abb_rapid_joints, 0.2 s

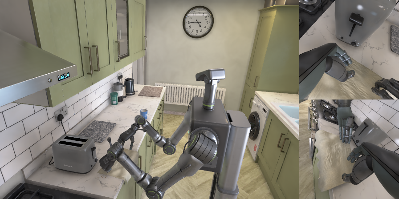R joints 24 0 116 30 -102 -25, 587 -99 953, 5 10 -99, 66 74 11, 54, tips 18 20 148, 25 92 149, 4 92 149, -15 92 145, -33 95 130. L joints 28 -6 106 11 -102 68, 650 48 952, 0 -74 -67, -74 -45 50, 25, tips 18 -35 148, 25 -77 149, 5 -77 149, -15 -78 145, -33 -80 130. Torso joints 795. Camera 172 999 1828, 20 -91 -37, -97 -22 2
T_ROB_R: MoveAbsJ [23.8,-0.3,116.2,29.6,-102.1,-24.8], vmax, fine, tool0;
T_ROB_R: g_MoveTo 53.7;
T_ROB_R: Set_thumb [17.6,20.1,148.0];
T_ROB_R: Set_index [24.8,91.5,149.2];
T_ROB_R: Set_middle [4.5,91.5,149.0];
T_ROB_R: Set_ring [-14.7,92.5,145.0];
T_ROB_R: Set_little [-32.7,94.7,129.8];
T_ROB_L: MoveAbsJ [27.8,-6.1,106.4,10.6,-102.2,68.1], vmax, fine, tool0;
T_ROB_L: g_MoveTo 24.7;
T_ROB_L: Set_thumb [18.2,-34.5,148.0];
T_ROB_L: Set_index [25.0,-76.8,149.0];
T_ROB_L: Set_middle [5.1,-77.2,149.0];
T_ROB_L: Set_ring [-15.0,-77.9,145.4];
T_ROB_L: Set_little [-33.0,-80.1,130.0];
Set_torso [795.3];

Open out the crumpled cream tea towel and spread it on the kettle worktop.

T_ROB_R: MoveAbsJ [24.8,-3.2,112.1,23.6,-104.1,-29.2], vmax, fine, tool0;
T_ROB_R: g_MoveTo 53.8;
T_ROB_R: Set_thumb [17.7,19.9,148.0];
T_ROB_R: Set_ring [-14.7,92.6,145.0];
T_ROB_R: Set_little [-32.7,94.9,129.8];
T_ROB_L: MoveAbsJ [28.7,-4.8,109.7,12.4,-106.0,69.8], vmax, fine, tool0;
T_ROB_L: g_MoveTo 24.6;
T_ROB_L: Set_thumb [17.9,-34.1,147.7];
T_ROB_L: Set_index [25.0,-76.7,148.9];
T_ROB_L: Set_middle [5.2,-77.3,149.1];
T_ROB_L: Set_ring [-15.6,-80.3,146.3];
T_ROB_L: Set_little [-33.7,-80.7,130.7];
